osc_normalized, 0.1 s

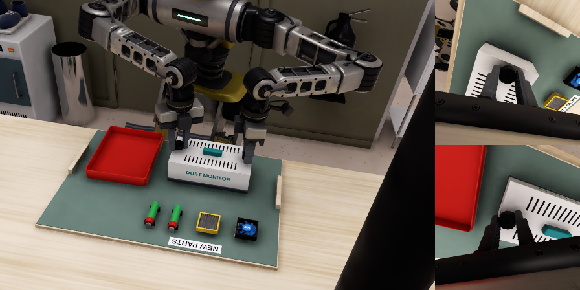R 406 126 937, 0 0 -100, -73 69 0, 25. L 359 301 939, 1 0 -100, 90 44 0, 26. Camera 1172 513 1614, -74 -27 -62, -40 91 8

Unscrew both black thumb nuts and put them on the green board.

[0.000, 0.000, 0.000, 0.000, 0.000, 0.000, 0.74, 0.000, 0.000, 0.000, 0.000, 0.000, 0.000, 0.75]
